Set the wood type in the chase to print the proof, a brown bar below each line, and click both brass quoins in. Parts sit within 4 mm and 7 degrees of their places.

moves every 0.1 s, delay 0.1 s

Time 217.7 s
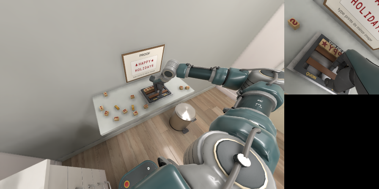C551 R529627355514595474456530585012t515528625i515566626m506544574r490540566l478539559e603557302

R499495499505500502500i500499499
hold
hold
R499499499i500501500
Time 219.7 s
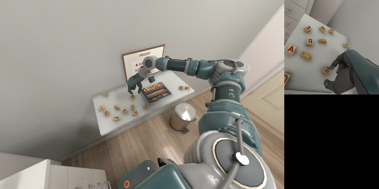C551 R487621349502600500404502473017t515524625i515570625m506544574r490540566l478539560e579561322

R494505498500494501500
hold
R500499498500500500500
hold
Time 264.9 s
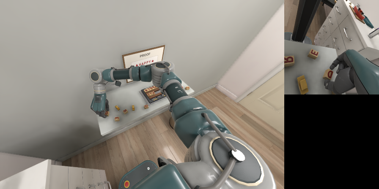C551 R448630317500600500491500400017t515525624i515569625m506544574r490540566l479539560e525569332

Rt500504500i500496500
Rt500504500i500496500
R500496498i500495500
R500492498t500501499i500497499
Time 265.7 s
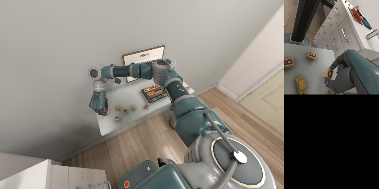C551 R449623317500600500489500401010t515529624i516565625m506544571r490540563l479539557e527565333

R519485510500518500500i501490497m500500497r500500497l501501497
R529492515500528500500m500500497r500500497
R540495520500537500500m500500497r500500497l500500498
R546496522500543500500m500500497r500501497l500500498e578493488
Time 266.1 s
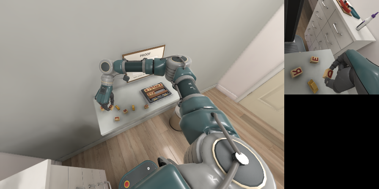C551 R460618323500600500453500412010t515529624i515565625m506544568r490540560l479540554e548562333

R548496524500546501500e577490481
R548497525500547501500m500500497r500501498l500501498
R549499525500548500500
R549498525500548500500
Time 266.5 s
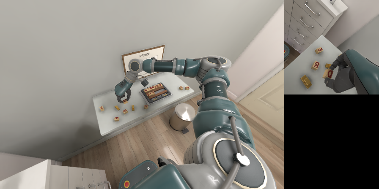C551 R480618335499600500408500462010t515529624i515565625m506544564r490541557l479540552e579559322

R549499525500547500500m500501499r499501499l500501499
R549500525500547500500
R549501525500548500500
R548502524500547500500r500502499
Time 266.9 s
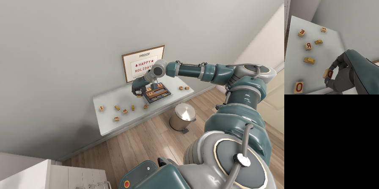C551 R501618346499600500405499530011t515529624i515565625m506545563r490542556l478541551e599558307

R546503523500545500500
R542504522500541500500
R535504519500535499500
R527505514500528499500
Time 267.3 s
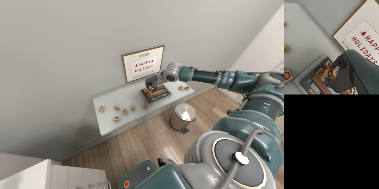C551 R519619356499600500438499578011t515529624i515565625m506545563r490543556l478541551e606557297

R517505509500518499500
R510505504500510500500
R504503501501505500500
R501501499
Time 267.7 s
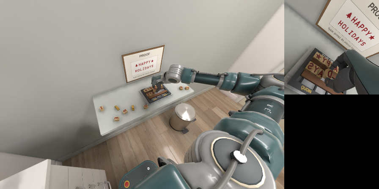C551 R524622359499600500453499588011t515529624i515565625m506545563r490543556l478541551e607557296

R499500499500500499500
hold
hold
hold
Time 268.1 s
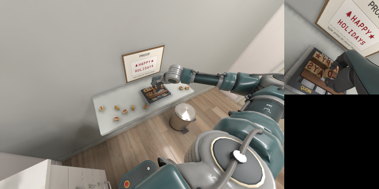C551 R524622359500600500453500588011t515529624i515565625m506545563r490543556l478541551e607557296

R501499499
R502500499
R502503499
R501505499
R500505499
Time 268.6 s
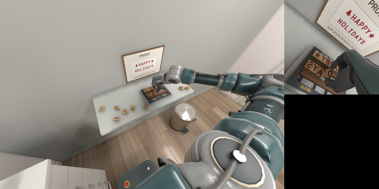C551 R525623359500600500453500588011t515529624i515565625m506545563r490543556l478541551e607557296

R499505498
R499505498
R499506498
R499505498
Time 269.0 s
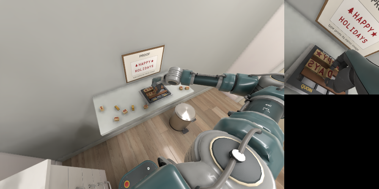C551 R525625359500600500453500588011t515529624i515565625m506545563r490543556l478541551e607558296

R498503498
R497501498
R498501498
hold
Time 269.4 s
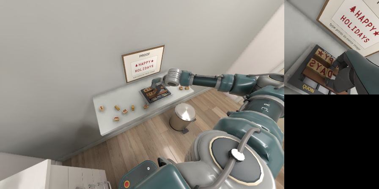C551 R524627359500600500453500588011t515529624i515565625m506545563r490543556l478541551e606558297

hold
Rt500507498i501493498
Rt500502500i500498500
Rt500499500i500501500
Rt500498500i500501500
Rt500498500i500502500
Rt500497500i500502500
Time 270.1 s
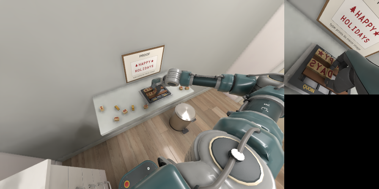C551 R524627359500600500453500588013t515528624i515567625m506545563r490543556l478541551e606558297

Ri500502500
Rt500497500i500502500
Ri500502500
R500498499
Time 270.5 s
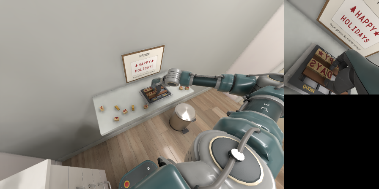C551 R525627359500600500453500588016t515526624i515568625m506545563r490543556l478541551e606558297

R500496499i500502500
R499492499t500498500i500501500m500500502r500499501l500499501
R498490498t500499500i500499500m500499505r500499502l501498503
R493490496i500499500m500498507r500498506l501498505
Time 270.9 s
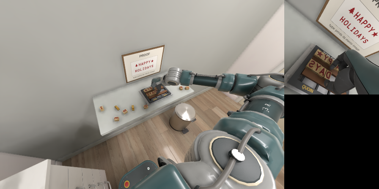C551 R524624358500600500453500588018t515524624i515570625m506545565r490542557l478540552e607558297

R485491493500499500500m500499507r500499504
R470492489m500500505r500497504
R457493484500499500500m500500502r500498504l500500502e481500526
R446494479500498500500m500500502e472499534
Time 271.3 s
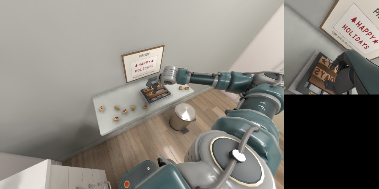C551 R513621354500600500452500588017t515524624i515569625m506543572r490539563l479539556e601558303

R440495477m500500502l500500502e464501538
R438496475500498500500r500501501l500500502e455501540
R437497475500498500500r500501501
R437497475501498500500r500501501
